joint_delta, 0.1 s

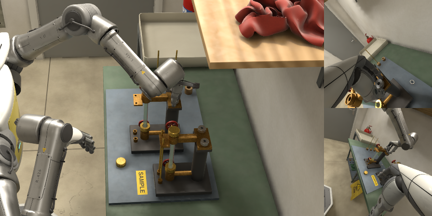R joints 44 89 14 132 -63 93 -153, 313 -260 298, 0 0 -100, 79 61 0, 104, tips 9 -10 133, 25 112 135, 7 113 135, -11 113 131. L joints 135 17 -124 72 125 -90 130, 683 15 253, 0 0 -100, -28 -96 0, 24, tips 15 -27 134, 26 -66 136, 7 -68 135, -11 -43 71. Torso joints 628. Base. Camera 385 -1308 1472, 14 72 -68, 99 -14 5

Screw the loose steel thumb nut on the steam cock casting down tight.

R500500500500500500500500t500500500i500500500 L500500500500500500500482t501488498i499504498m500507498r500500497 B500500500
